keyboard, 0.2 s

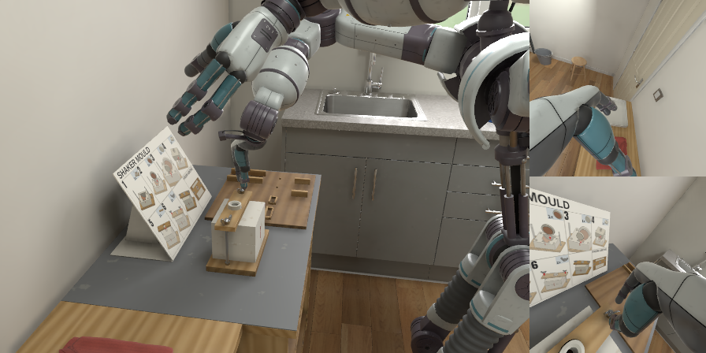R -61 595 1308, -1 100 0, -25 -1 97, 13, tips 22 34 153, 23 81 154, 9 55 93. L -115 180 718, -76 63 20, 0 -30 96, 119, tips 21 14 152, 30 -130 154, 6 -130 154. Base. Camera 787, 0 41 91, 100 -1 0

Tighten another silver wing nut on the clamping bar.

R> f11 s1 x5 thumb 0 4 0 index 0 -3 0
